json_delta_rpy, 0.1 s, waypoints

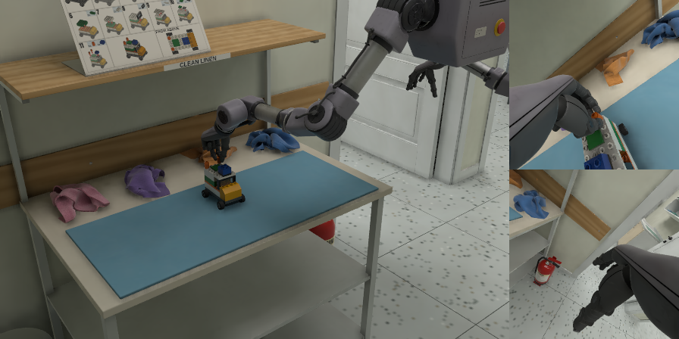R 330 -310 238, 0 0 -100, 100 0 0, 96, tips 15 -12 123, 26 105 124, 5 106 125, -16 106 122, -40 102 103. L 492 515 138, 3 -1 -100, -100 3 -3, 8, tips 15 -35 124, 21 -58 125, 5 -58 125, -12 -43 56, -27 -38 54. Base. Camera -946 1432 935, 72 -53 -44, -60 -80 -1

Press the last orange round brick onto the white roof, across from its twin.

{"right": {"position": {"x": 0.1, "y": 0.0, "z": -0.8}}, "left": {"position": {"x": 0.0, "y": 0.0, "z": -2.0}, "grip": 0.00, "thumb": {"thumb_x": 1.3, "thumb_y": -13.2, "thumb_z": -4.2}, "index": {"index_x": -1.0, "index_y": 6.7, "index_z": -2.2}, "middle": {"middle_x": 0.0, "middle_y": 7.6, "middle_z": -3.0}, "ring": {"ring_x": 0.1, "ring_y": 0.0, "ring_z": -0.1}, "little": {"little_x": -0.2, "little_y": 0.1, "little_z": 0.1}}, "base": {"forward": 0.1, "left": 0.3, "turn_left": 0.0}}
